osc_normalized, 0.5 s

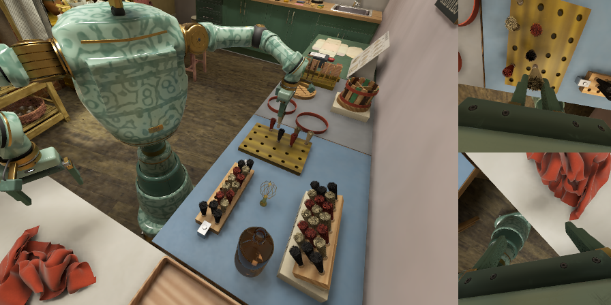R 312 -341 207, 1 0 -100, 0 -100 0, 110. L 362 492 198, 1 1 -100, 43 -90 0, 24. Base. Camera 827 -158 710, -54 44 -72, 57 82 6

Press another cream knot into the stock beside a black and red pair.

[0.000, 0.000, 0.000, 0.000, 0.000, 0.000, -1.00, 0.184, -0.701, -0.001, 0.006, 0.002, 0.015, 1.00, 0.000, 0.000, 0.000]
